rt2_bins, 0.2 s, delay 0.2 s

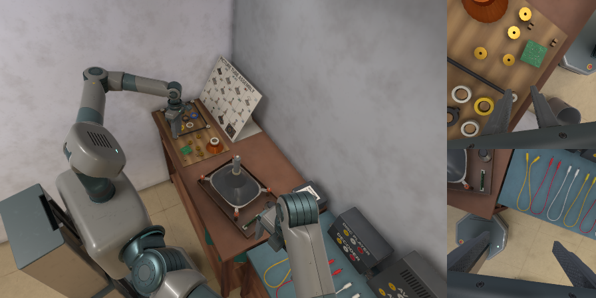R 348 -399 379, 0 0 -100, 0 -100 0, 128. L 512 426 78, -11 -8 -99, -86 -49 14, 37. Base. Camera 54 -508 1144, 42 50 -76, 78 -63 2

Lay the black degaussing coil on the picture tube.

0 128 128 128 128 128 128 0 128 130 125 128 128 129 182 128 128 128
